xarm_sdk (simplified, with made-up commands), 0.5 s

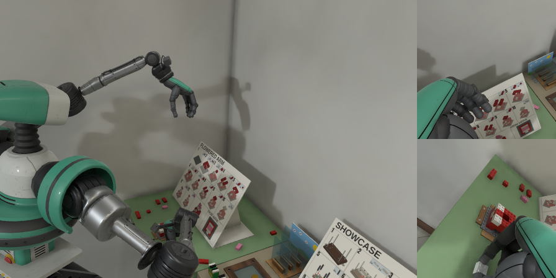R 369 -239 27, 1 3 -100, 53 85 3, 4, tips 15 32 125, 16 57 126, 7 44 67, -10 40 60, -21 39 54. L 510 -197 499, -27 -22 -94, -82 57 11, 45, tips 15 -17 124, 21 -77 125, 4 -77 125, -13 -77 122, -28 -80 109. Base. Camera -428 -862 878, 79 47 -38, 52 -85 3
right.set_servo_cartesian([369.2, -239.3, 26.6, 178.1, -0.4, 148.0])
right.set_gripper_position(33)
right.move_thumb(14.9, 31.8, 124.8)
right.move_index(16.2, 57.3, 125.5)
right.move_middle(6.5, 43.7, 67.4)
right.move_ring(-9.8, 39.8, 59.7)
right.move_little(-21.1, 39.5, 53.9)
left.set_servo_cartesian([509.9, -197.5, 499.3, 173.6, -19.7, -122.6])
left.set_gripper_position(397)
left.move_thumb(15.2, -17.1, 124.3)
left.move_index(20.8, -77.1, 124.9)
left.move_middle(3.7, -76.8, 125.0)
left.move_ring(-12.9, -77.4, 121.7)
left.move_little(-27.9, -79.6, 109.4)
base.move(0.0, 0.0, 0.0)

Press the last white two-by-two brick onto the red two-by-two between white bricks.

right.set_servo_cartesian([386.0, -207.8, 49.3, 178.6, -1.2, 115.6])
right.set_gripper_position(0)
right.move_thumb(16.7, 45.6, 120.9)
right.move_index(18.0, 45.9, 121.5)
right.move_middle(6.5, 43.7, 63.8)
right.move_ring(-9.9, 40.8, 57.6)
right.move_little(-21.2, 40.8, 51.4)
left.set_servo_cartesian([509.5, -197.2, 499.5, 173.6, -19.7, -122.6])
left.set_gripper_position(399)
left.move_thumb(15.1, -17.2, 124.3)
left.move_index(20.8, -77.6, 124.8)
left.move_middle(3.7, -76.7, 124.9)
left.move_little(-28.0, -79.3, 109.3)
base.move(0.1, -0.1, 0.0)
